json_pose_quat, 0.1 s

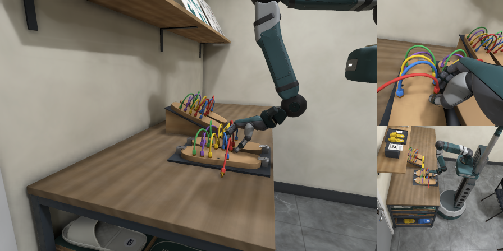R 450 103 47, 30 45 -84, 92 -36 14, 24, tips 15 27 125, 24 66 125, 6 67 125. Base. Camera 219 822 307, 48 -84 -25, -87 -50 1
{"arm": {"position": [0.450, 0.103, 0.047], "rotation": [0.098, -0.781, -0.558, -0.262], "gripper": 0.024, "thumb": [0.015, 0.027, 0.125], "index": [0.024, 0.066, 0.125], "middle": [0.006, 0.067, 0.125]}, "base": [0.000, 0.000, 0.000]}

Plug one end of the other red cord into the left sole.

{"arm": {"position": [0.446, 0.098, 0.067], "rotation": [0.097, -0.784, -0.554, -0.262], "gripper": 0.025, "index": [0.023, 0.069, 0.126], "middle": [0.006, 0.066, 0.125]}, "base": [0.000, 0.000, -0.001]}
